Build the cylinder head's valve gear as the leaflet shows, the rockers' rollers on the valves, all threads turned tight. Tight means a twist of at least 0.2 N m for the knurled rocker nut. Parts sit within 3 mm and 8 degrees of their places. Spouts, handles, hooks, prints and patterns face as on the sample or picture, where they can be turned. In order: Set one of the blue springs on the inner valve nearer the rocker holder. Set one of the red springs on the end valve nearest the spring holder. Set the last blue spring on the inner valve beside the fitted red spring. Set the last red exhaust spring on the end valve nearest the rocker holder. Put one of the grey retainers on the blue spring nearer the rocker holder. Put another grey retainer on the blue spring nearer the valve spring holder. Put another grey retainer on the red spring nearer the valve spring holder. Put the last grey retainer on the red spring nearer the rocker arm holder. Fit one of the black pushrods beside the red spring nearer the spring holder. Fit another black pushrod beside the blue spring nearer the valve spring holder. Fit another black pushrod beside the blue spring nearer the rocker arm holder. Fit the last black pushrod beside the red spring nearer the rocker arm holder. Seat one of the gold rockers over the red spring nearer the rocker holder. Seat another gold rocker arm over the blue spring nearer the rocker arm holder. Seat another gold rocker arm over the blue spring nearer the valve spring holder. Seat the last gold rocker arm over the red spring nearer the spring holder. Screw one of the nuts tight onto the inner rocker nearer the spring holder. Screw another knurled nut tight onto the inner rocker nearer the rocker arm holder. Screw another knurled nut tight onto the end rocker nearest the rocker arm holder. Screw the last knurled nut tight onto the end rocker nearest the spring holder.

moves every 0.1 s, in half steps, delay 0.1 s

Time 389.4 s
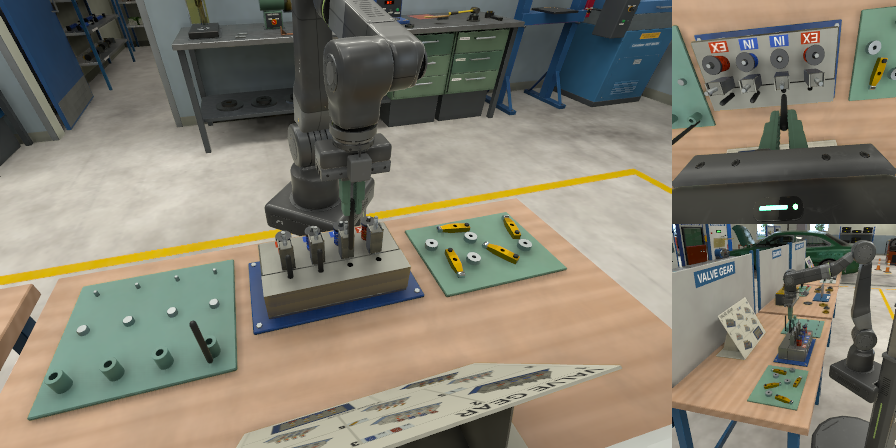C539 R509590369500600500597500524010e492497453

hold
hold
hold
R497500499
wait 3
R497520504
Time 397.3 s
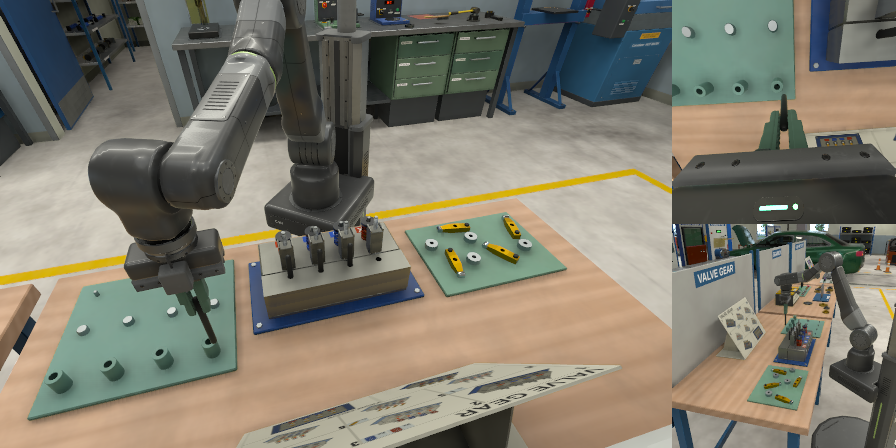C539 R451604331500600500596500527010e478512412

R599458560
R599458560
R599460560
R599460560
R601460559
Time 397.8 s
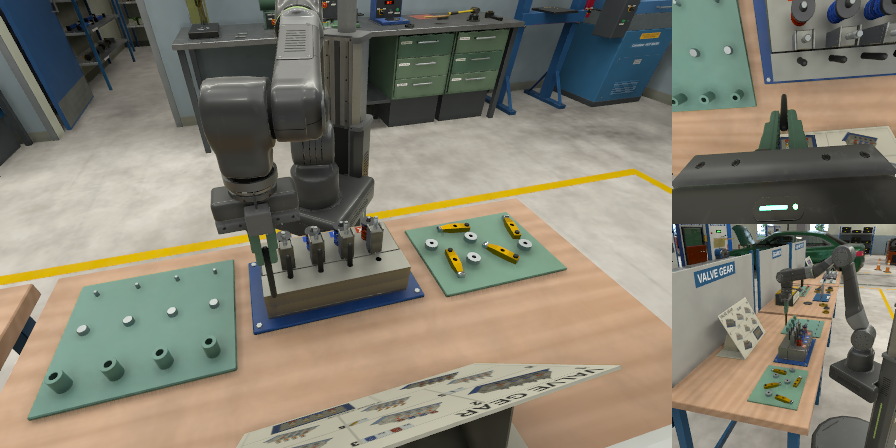C539 R477594346500600500597500526010e488502430

R601460559500502500500
R599460560
R599462560
R601470561
R600482557
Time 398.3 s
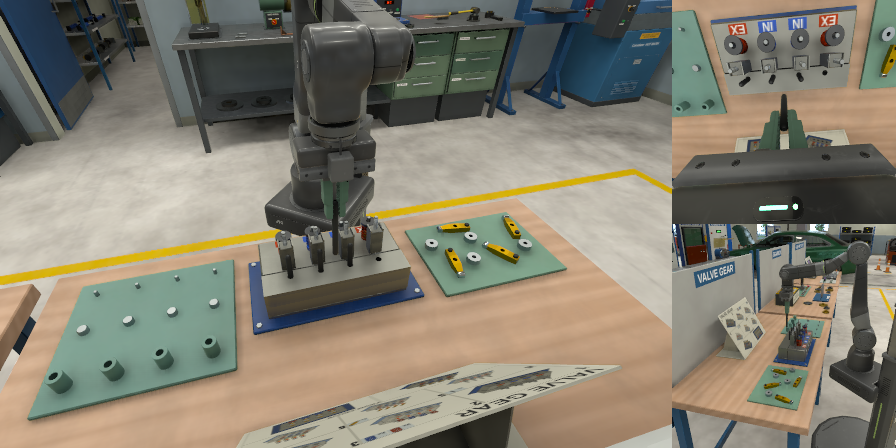C539 R504584362499600499597501525010e492498448

R586504550501502497500
R567524539
R543536526
R525538515
R510524507
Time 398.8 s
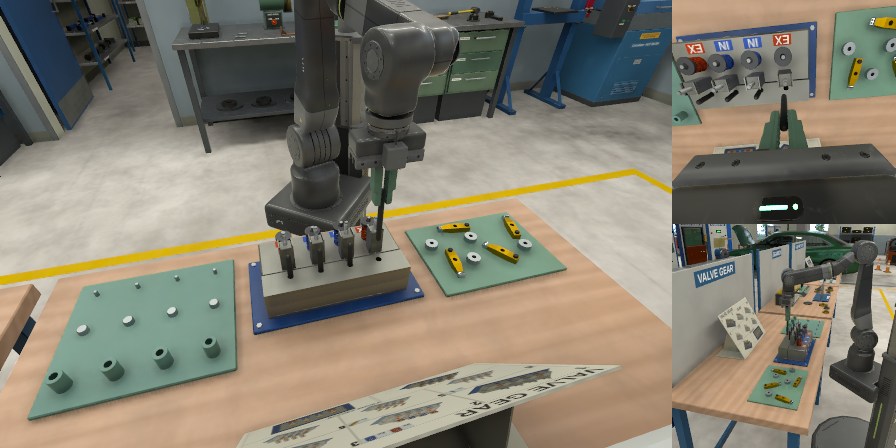C539 R523588372500600500597500524010e494497455

R501508502
hold
hold
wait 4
R496498500
hold
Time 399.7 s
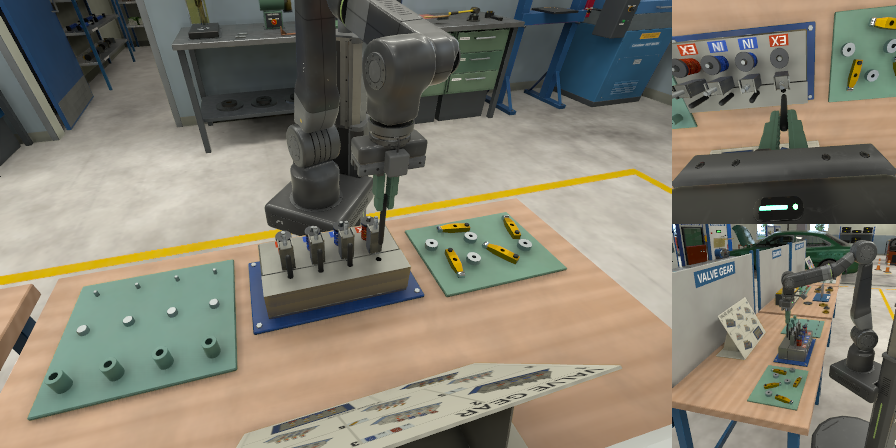C539 R523590373500600500597500524010e495497454

R498500501
hold
R499510503
R498530501
R500540500
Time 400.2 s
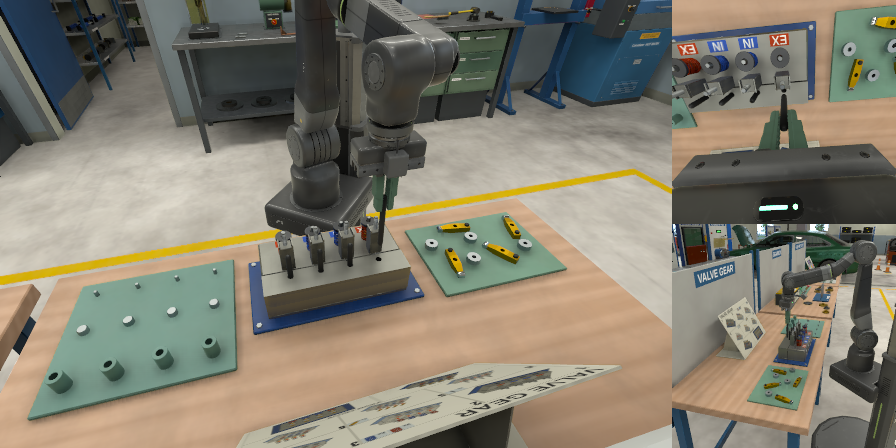C539 R523591373500600500597500524010e495497454

R500538500
R499530503
R498524501
R498530501
R498542501
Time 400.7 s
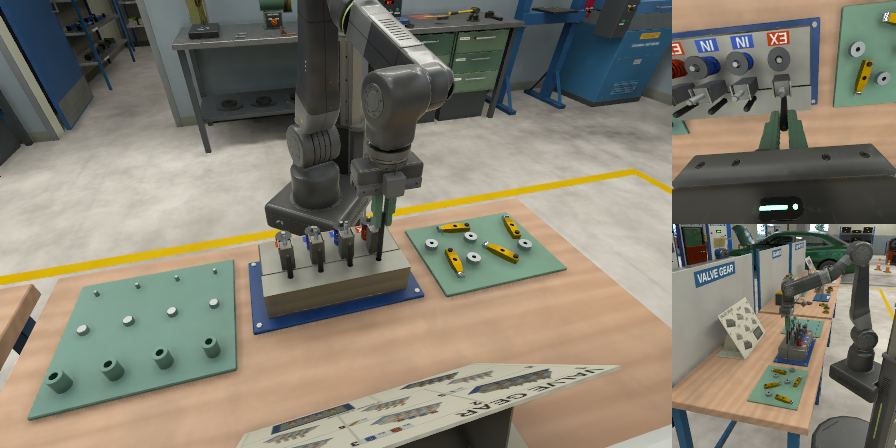C539 R523600373500600500597500524010e497498450

R499550503
R499552503
R498544501
R498532501
R498518501
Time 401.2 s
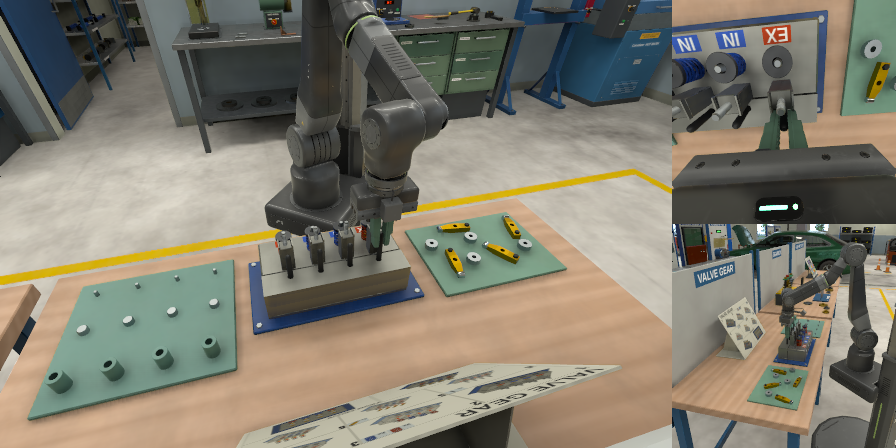C539 R523613373500600500597500524010e501499444

hold
hold
hold
R499498503500500500509
hold
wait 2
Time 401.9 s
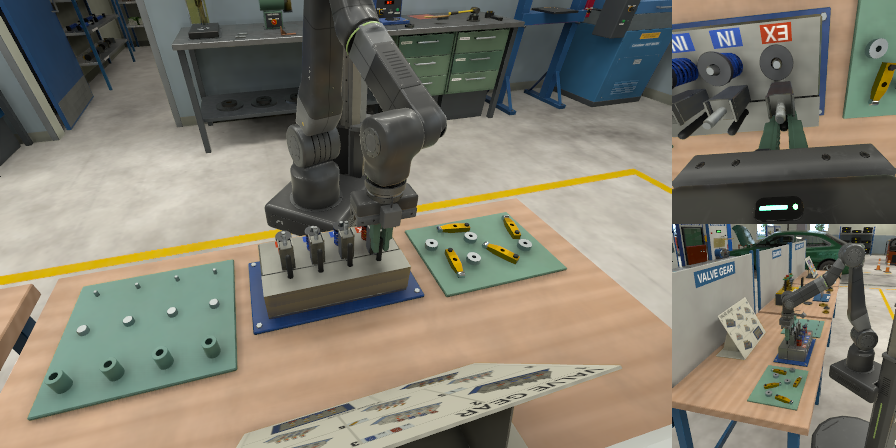C539 R523615373500600500597500524014e501500443

hold
hold
R498484501
R498456501
R508432503500498500500
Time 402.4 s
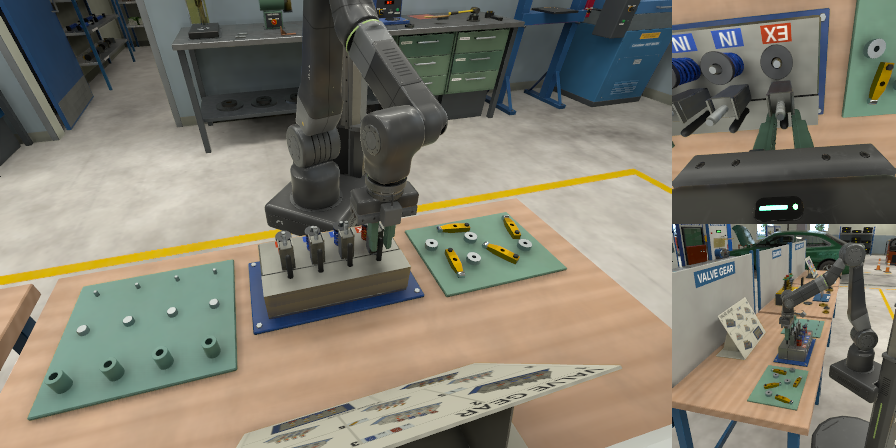C539 R523614373500600500597500524019e501500443

R526420508500494500500
R549440515500490500512
R569478521500486500500
R587516525500482500500
R599540528500480500500
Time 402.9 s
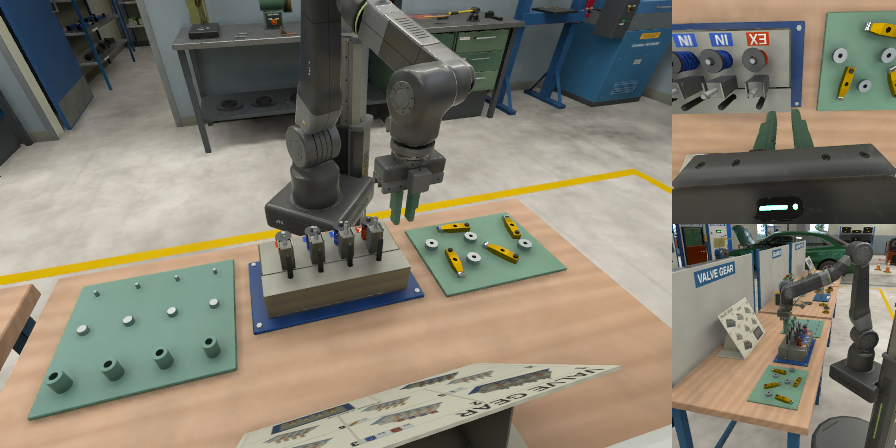C539 R533600375500600500595500531019e499498450

R607550530500478500500
R608552529502478499500
R609552530501478497500
R607552531499478498500
R607552531499478498500
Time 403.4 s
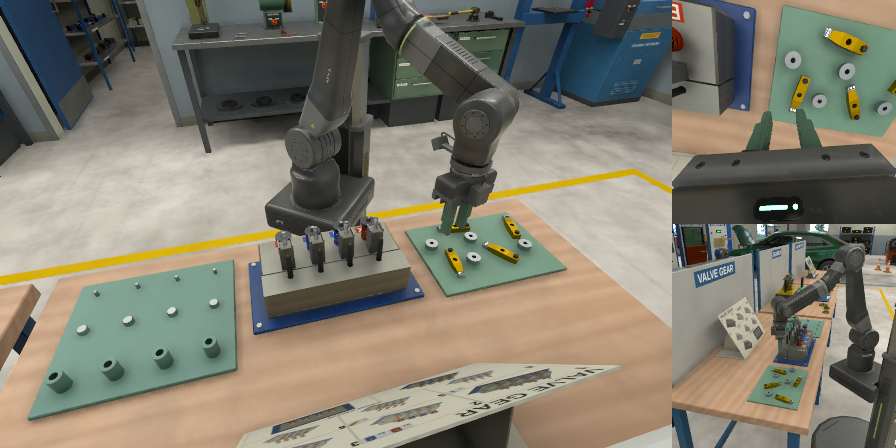C539 R561612383500600500587500549031e515502444

R608552529501478497500
R606550528501478497500
R599548527499478498500
R581546522499482498500
R553540515500490500500
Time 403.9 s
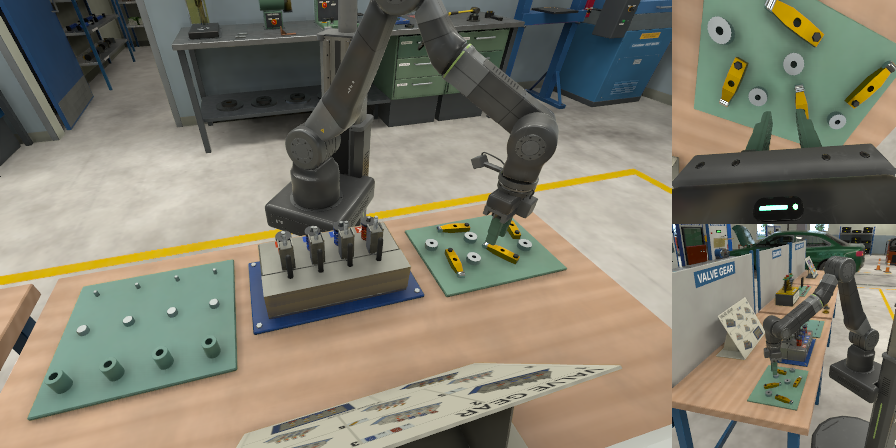C539 R592627391500600500574500567031e535511441

R528528509502494499500
R509512505501498497500
hold
R497498499
hold
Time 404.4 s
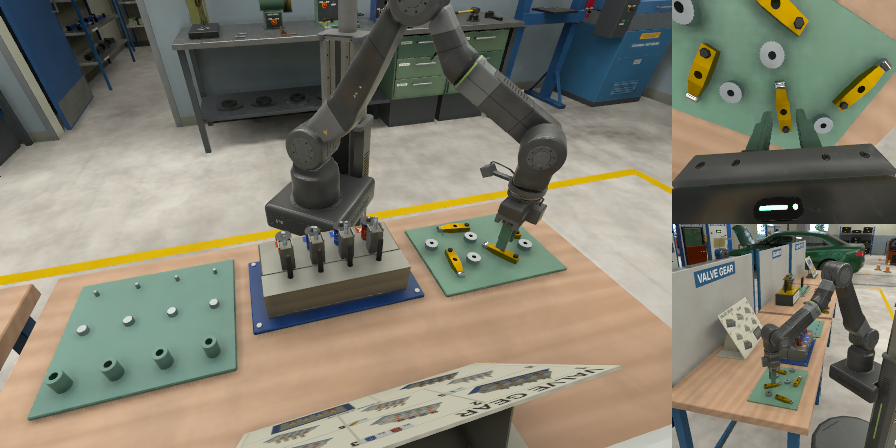C539 R598632393500600500572500570031e542516440

hold
R497514499500496500500
R499530498500494500500
R500532500
R498522501
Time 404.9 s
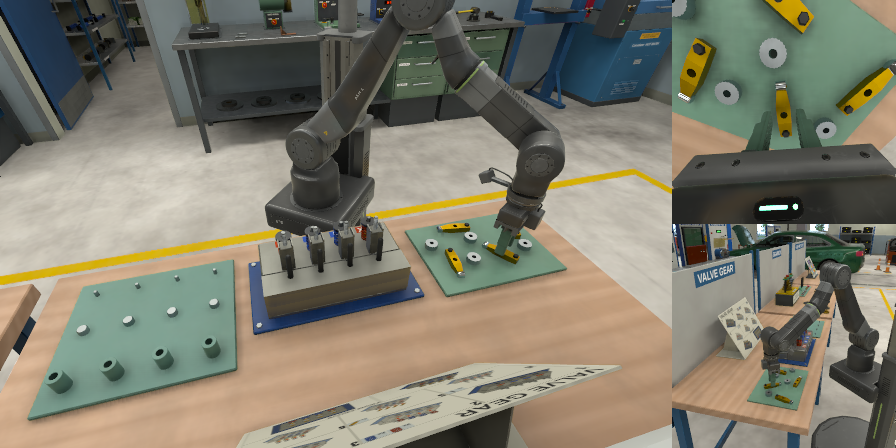C539 R598636392500600500570500571031e544517439

R496512502
hold
hold
R498498501500500500485
hold
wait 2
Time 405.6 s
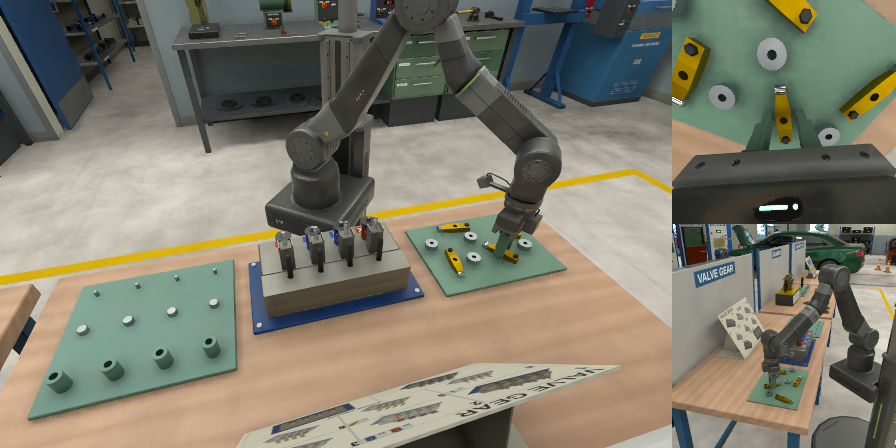C539 R598639393500600500570500571031e545518438

hold
hold
R488474497500502500500
R473448495500504500500
R440436490500512500500
R410436487500518500500
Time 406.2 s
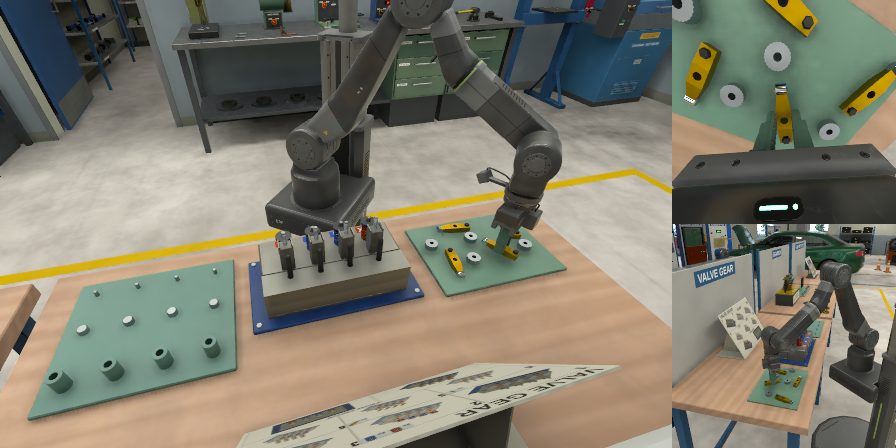C539 R596634392500600500571500570019e542516439

R392436482500522500500
R390438481500522500500
R390440481500522500500
R388440482500524500500
R388438482501524502500
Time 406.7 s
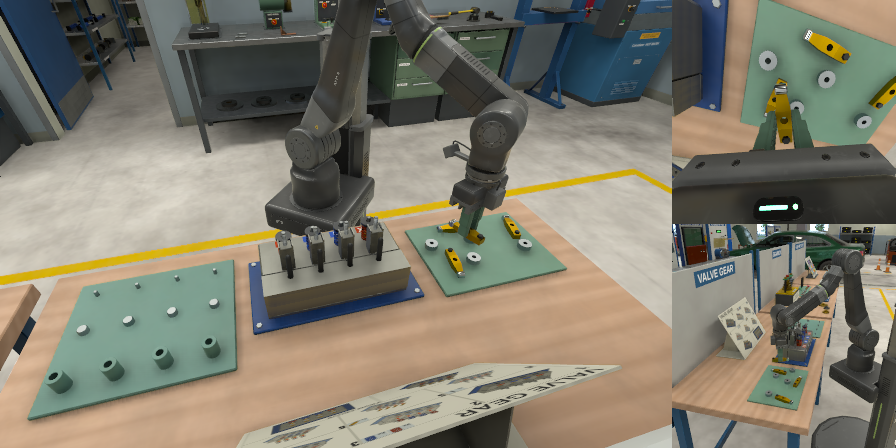C539 R572619388501600500582499558019e519504444

R388438482499522503500
R388440482499522503500
R388442482500522500500
R390448483500522500500
R398458484501522502500
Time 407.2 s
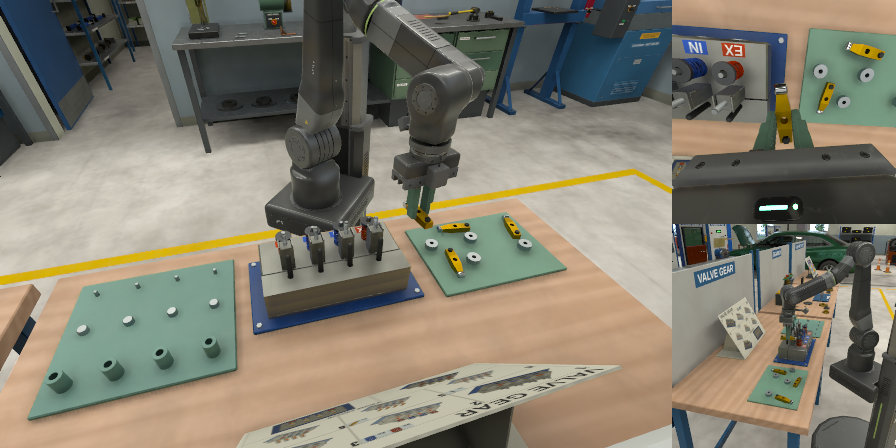C539 R539601383501600500593499537019e499497453

R419482487501516502500
R444502489499512503500
R471508494
hold
R498500501500500500500
